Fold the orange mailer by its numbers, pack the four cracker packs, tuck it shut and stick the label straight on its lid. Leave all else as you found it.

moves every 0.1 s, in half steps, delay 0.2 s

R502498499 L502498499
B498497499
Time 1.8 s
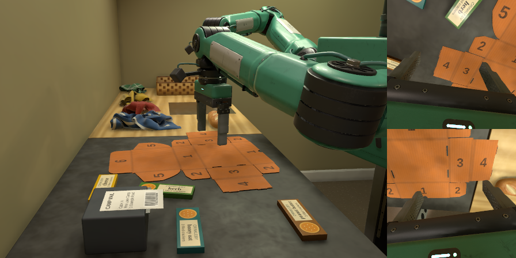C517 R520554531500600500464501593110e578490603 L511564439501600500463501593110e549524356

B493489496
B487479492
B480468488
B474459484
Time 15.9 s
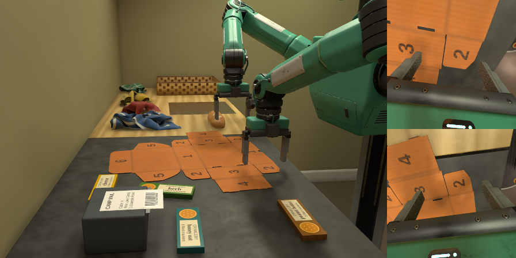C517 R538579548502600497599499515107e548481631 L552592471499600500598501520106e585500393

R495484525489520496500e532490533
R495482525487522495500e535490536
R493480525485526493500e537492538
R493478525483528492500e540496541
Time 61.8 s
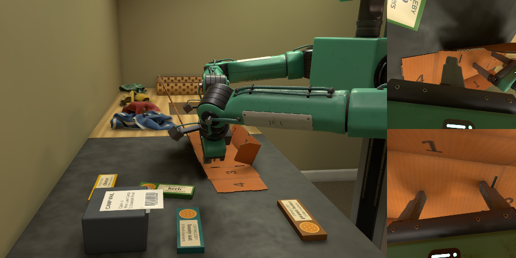C517 R518597509499600500455500589099e525544602 L508585451494581559485441579000e594533380

L512522539534498513500
L535506530523498519500
L549492520512500523500
L555488520505500526500e558502469
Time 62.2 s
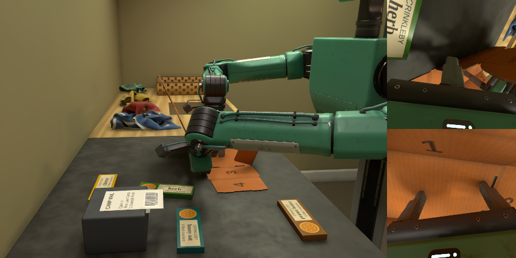C517 R518597509500600500455500589099e525544602 L503590457490567574488426566000e594543381

L556494524502502527500
L550502533501502525500
L543508540498500520500
L529510549494500511500
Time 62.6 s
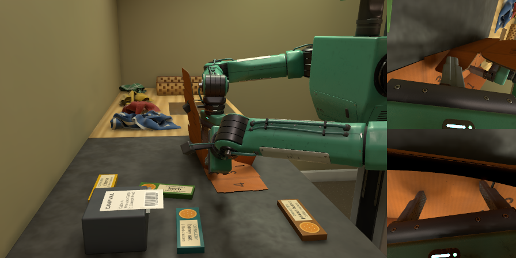C517 R518597509499600500455500589099e525543602 L513589462478560577502421562000e606545375

L514508558491500502500
L503510564491500494500
L489508561491498492500e441480527
L476506556491498492500e436480532
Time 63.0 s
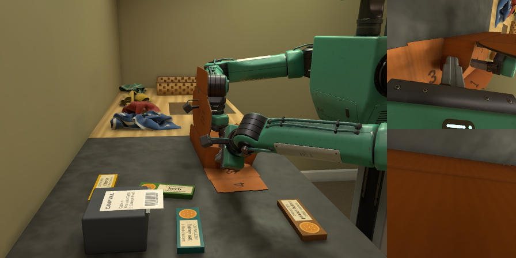C517 R518597509499600500455500589099e525543602 L519590471472560575509424564000e608545374

L467504548489498496500
L475502530
hold
hold
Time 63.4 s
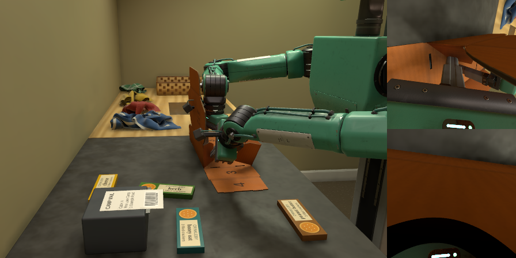C517 R518597509499600500455500589099e525543602 L515592482474566571505428569000e596542380

L500498500
hold
hold
hold
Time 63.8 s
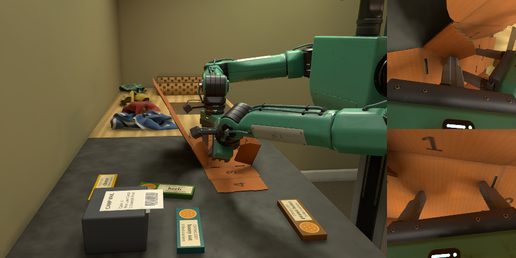C517 R518597509499600500455500589099e525543602 L514592483474567570504429570000e594541381

hold
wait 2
L502498498
L519496479504500501500
L534492456510502502500
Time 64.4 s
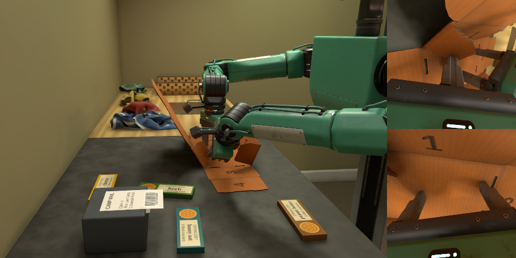C517 R518597509499600500455500589099e525543602 L514592483474567570504429570000e594541381

L534492438509502504500
L526490436
L525486458493500494500
L528482483482498486500
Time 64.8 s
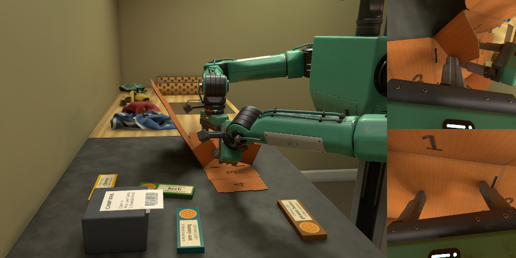C517 R518597509499600500455500589099e525543602 L519591475473563573506426567000e604543376

L525480497481496484500
L520486500484496487500e487464503
L510494500491498492500
hold
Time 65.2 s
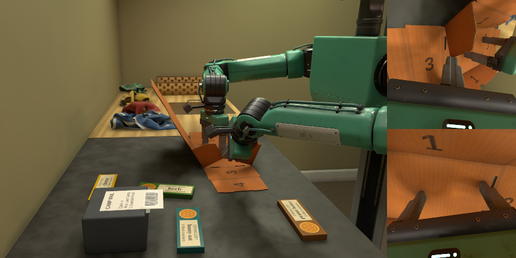C517 R518597509499600500455500589099e525543602 L525587470477571567500431573000e607538373

hold
L500498500
R504520503 L502496502498500500510
R504502503 L501482506490500498500
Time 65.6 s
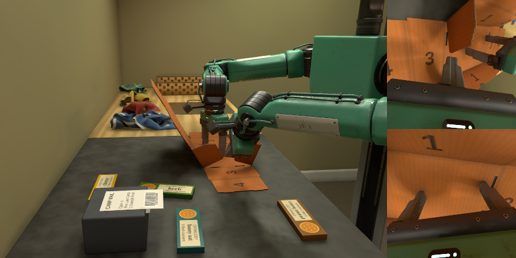C517 R518597509499600500455500589099e525543602 L526586469479574564497434575000e607535373

R503478505498498498487 L501464515483498494530
R502456521492502498500 L500452529473498490500
R500442541485506501460 L499452545466498489527
R498450569476510499460 L493470564462498488500
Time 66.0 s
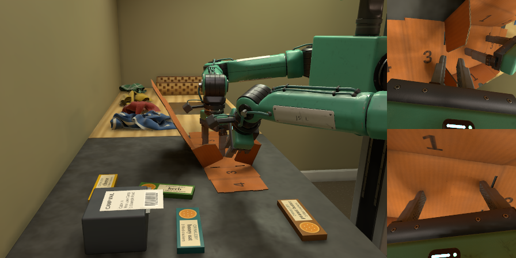C517 R518596509500600500454500589100e525542602 L526583470480578559495439579030e604532374

R496462587470512498460 L486496575460496486524e390442585
R500478598467512499460 L485522570460496486500
R508486600467514499460 L488538557462496488510
R518490598467514499460e588508643 L494558540464496486500
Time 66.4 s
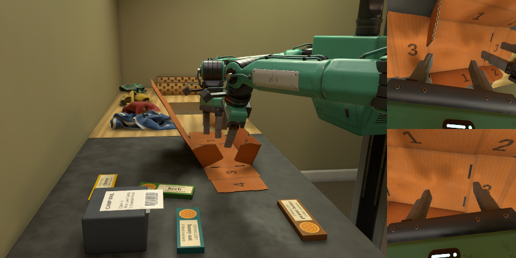C517 R518586521501599485460514591066e531541622 L524577482487592537489462592075e586520387

R525490593467514499472 L494568529464498486505
R547488579467514499500 L496564520470498490500
R566488565467514499500 L499548514477498493500
R587496543471510502500 L501526506486498497500e478500534
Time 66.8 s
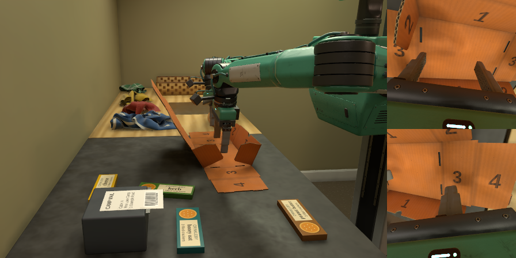C517 R520584541498592462469536588000e548543651 L521588491496599511484489598090e568516406

R593506524476506505500 L502508500496500499500
R582512507484502507500
R562514499492500509500
R534510495
